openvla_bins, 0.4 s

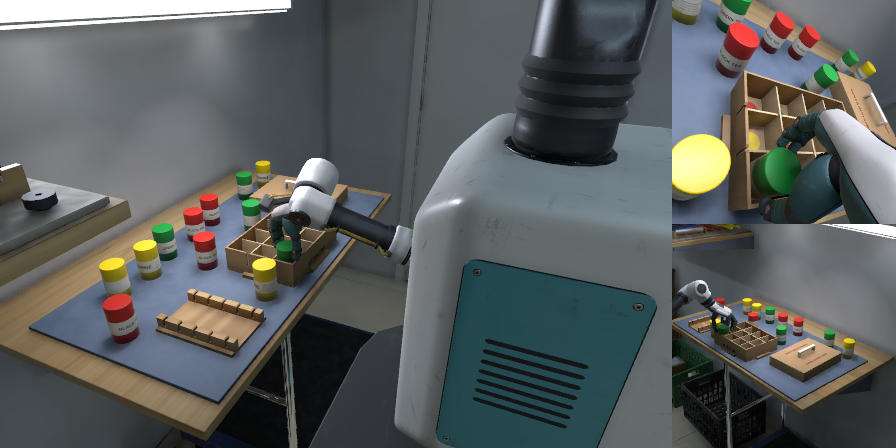R -111 55 1006, 0 88 47, -59 -38 71, 58, tips 15 10 124, 24 83 126, 6 82 126, -10 42 57, -22 41 51. Base. Camera 603, 1 -89 -46

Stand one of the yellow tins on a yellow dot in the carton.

125 107 110 128 128 128 171 128 129 128 128 127 128 128 128 128 128 128 131 128 127 132 128 128 128
